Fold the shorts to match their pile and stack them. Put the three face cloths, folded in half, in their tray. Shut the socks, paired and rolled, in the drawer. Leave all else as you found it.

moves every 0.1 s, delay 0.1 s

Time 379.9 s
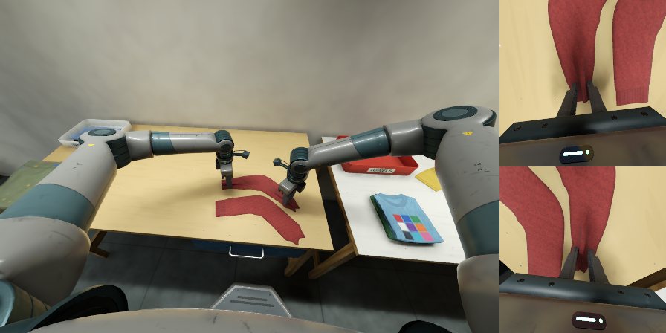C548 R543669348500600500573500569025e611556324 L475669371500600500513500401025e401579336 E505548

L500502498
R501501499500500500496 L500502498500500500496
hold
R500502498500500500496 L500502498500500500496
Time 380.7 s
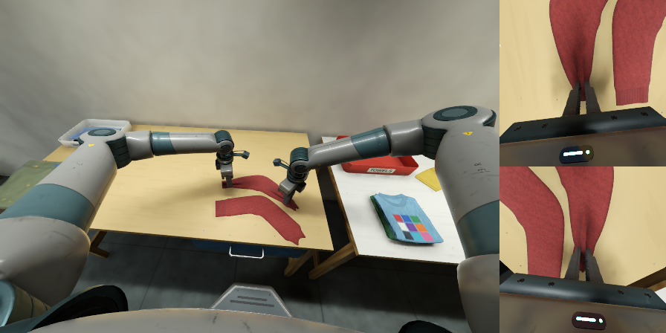C548 R543669348500600501573499569012e611556324 L475669371501600500513500401011e401579336 E505548

hold
R500502499500500500497 L500502498500500500497
R500502498500500500500
hold
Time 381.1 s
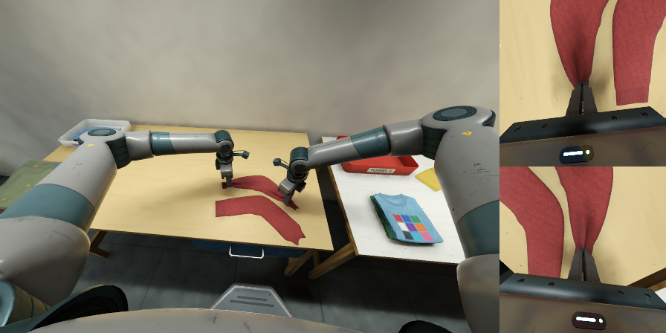C548 R543669348500600500573500569005e611556324 L475669371501600500513500401004e401579336 E505548

L500503498
hold
L500502498
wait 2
R500491497 L499492497
R500481496 L499482495
R500471495 L499472495
R500467494 L500467494500500501500
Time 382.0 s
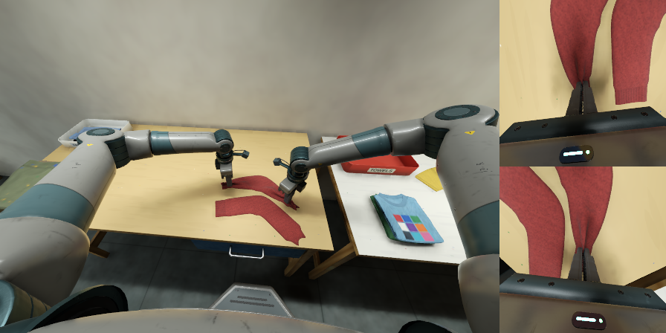C549 R543665347500600500573500569005e612553323 L475666370501600500513500401004e399576335 E505548

R500466494 L500466494
R500467494 L500467494
R500467495 L500467495
R499467495e502478497 L500467495
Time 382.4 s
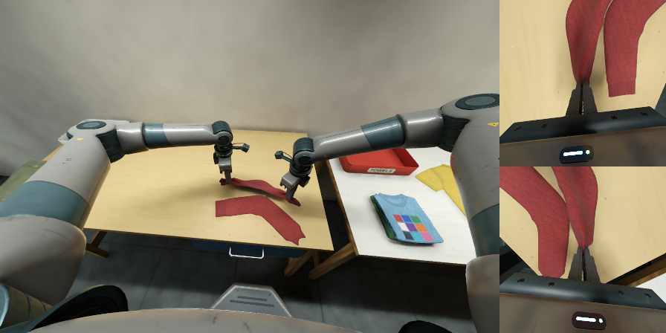C548 R543655346500600500573500569005e615547322 L475655369500600500513500401004e398571336 E505548

R500467494 L499467495
R500467494 L499467494
R500468494 L499467494e498480502
R500468494 L500467495
